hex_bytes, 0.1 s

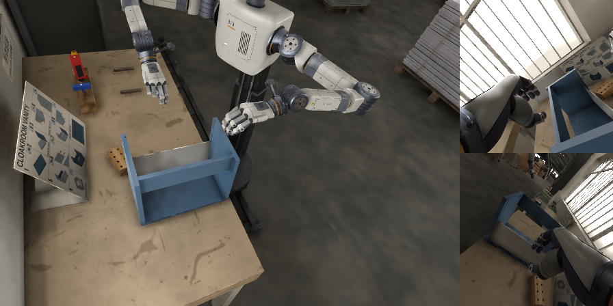R -149 755 869, 13 96 -23, 43 -26 -86, 30, tips 15 24 124, 24 70 125, 7 69 125, -10 41 66, -22 39 60. L 112 642 637, -52 82 -24, 75 57 33, 40, tips 15 -20 124, 21 -74 126, 4 -75 125, -12 -75 122, -27 -77 109. Base. Camera 1888, 13 76 63, 99 -16 0

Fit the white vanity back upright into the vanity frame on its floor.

done
